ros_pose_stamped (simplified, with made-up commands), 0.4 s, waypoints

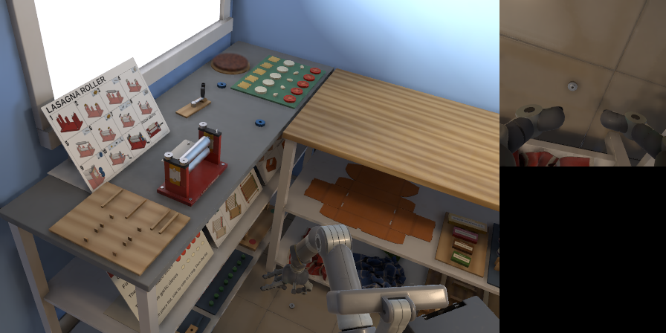R 662 -131 181, 10 -4 -99, 56 83 3, 40, tips 0 -33 158, 30 122 159, 0 31 160, -30 124 157. Base. Camera -405 659 1870, 71 -35 -62, -38 -92 8
pose: {position: {x: 0.6616, y: -0.1310, z: 0.1812}, orientation: {x: 0.295, y: 0.954, z: -0.003, w: 0.054}}
gripper: {position: 0.0401}
thumb: {thumb_x: 0.0000, thumb_y: -0.0328, thumb_z: 0.1580}
index: {index_x: 0.0303, index_y: 0.1224, index_z: 0.1591}
middle: {middle_x: 0.0000, middle_y: 0.0306, middle_z: 0.1601}
ring: {ring_x: -0.0303, ring_y: 0.1245, ring_z: 0.1570}
base: {forward: 0.0000, left: 0.0000, turn_left: 0.000}

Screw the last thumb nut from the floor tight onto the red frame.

pose: {position: {x: 0.6633, y: -0.1328, z: 0.0918}, orientation: {x: 0.295, y: 0.954, z: -0.003, w: 0.058}}
gripper: {position: 0.0400}
thumb: {thumb_x: 0.0000, thumb_y: -0.0317, thumb_z: 0.1575}
index: {index_x: 0.0303, index_y: 0.1249, index_z: 0.1567}
middle: {middle_x: 0.0000, middle_y: 0.0295, middle_z: 0.1596}
ring: {ring_x: -0.0303, ring_y: 0.1253, ring_z: 0.1563}
